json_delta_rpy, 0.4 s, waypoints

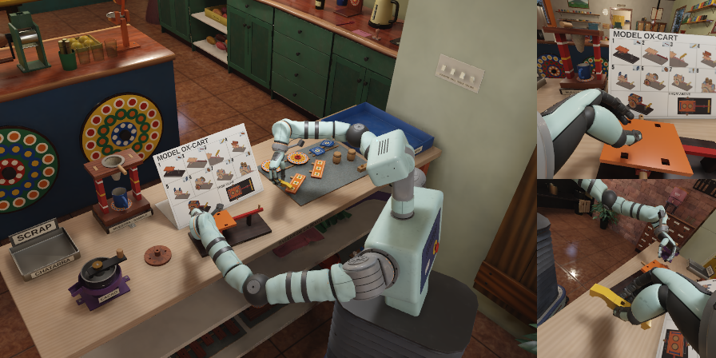R 565 -202 967, -36 6 -93, 21 98 -2, 11, tips 12 28 104, 17 51 105, 3 52 106. L 706 91 938, -6 -74 -67, -100 8 0, 20, tips 13 -23 105, 18 -55 105, 3 -56 105. Base. Camera -68 1143 2088, 36 -71 -60, -88 -48 4

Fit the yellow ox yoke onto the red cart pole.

{"right": {"position": {"x": 33.3, "y": 86.5, "z": -10.3}, "rotation": {"roll": 0.4, "pitch": -0.2, "yaw": -14.3}, "grip": 0.00, "thumb": {"thumb_x": 0.9, "thumb_y": 6.0, "thumb_z": -1.7}, "index": {"index_x": -0.2, "index_y": -3.9, "index_z": -1.1}, "middle": {"middle_x": 0.2, "middle_y": -2.8, "middle_z": -1.6}}, "left": {"position": {"x": 0.0, "y": 0.3, "z": -0.1}, "rotation": {"roll": -0.1, "pitch": 0.0, "yaw": 0.0}, "thumb": {"thumb_x": 0.1, "thumb_y": 0.0, "thumb_z": 0.0}, "index": {"index_x": 0.0, "index_y": -0.4, "index_z": 0.4}, "middle": {"middle_x": 0.3, "middle_y": -0.1, "middle_z": 0.6}}, "base": {"forward": 0.1, "left": -0.2, "turn_left": 0.0}}
